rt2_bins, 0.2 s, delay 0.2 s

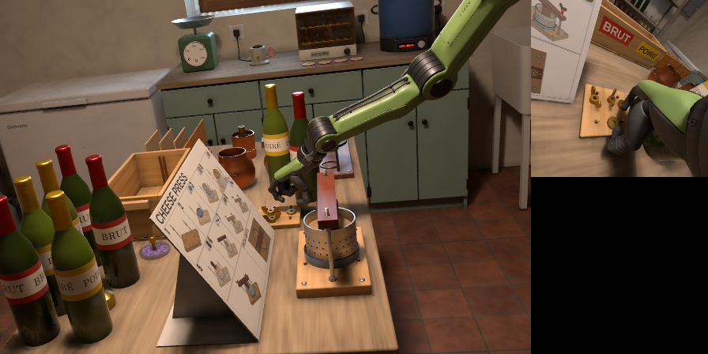R 486 -517 797, 0 0 -100, 56 -83 0, 22, tips 17 21 106, 17 72 107, 6 44 75, -10 40 67. Base. Camera 1001 701 1408, -32 -87 -37, -91 39 -12

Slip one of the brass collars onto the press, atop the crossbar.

0 128 128 121 128 128 130 196 128 128 128 128 128 128 128 128 128 128 128 128 128 128 128
